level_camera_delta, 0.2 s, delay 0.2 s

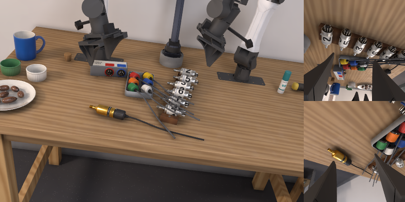R -111 505 990, 30 93 -22, 64 -3 77, 75. L 269 489 1057, -38 92 3, -11 -1 -99, 75. Camera 637, 7 55 83, 99 -13 0

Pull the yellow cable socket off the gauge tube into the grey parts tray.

R500500500 L514500499501494500499
